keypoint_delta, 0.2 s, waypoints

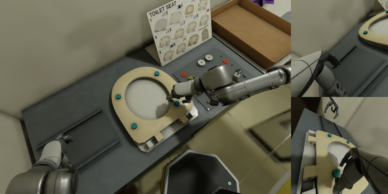R 130 654 305, -3 100 0, -99 -3 11, 22, tips 15 24 122, 17 78 124, 6 47 81, -11 44 72. L -324 609 69, 0 100 0, 40 0 -92, 83, tips 10 -1 134, 25 -101 135, 7 -101 136, -11 -43 71. Base. Camera 711, -4 89 46, 100 4 0

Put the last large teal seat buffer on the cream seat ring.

R500503501504500499495499500t500500500i500500500m500500500r501500500 L500500500502500496498500504t500500500i500500500m500500500r500500500
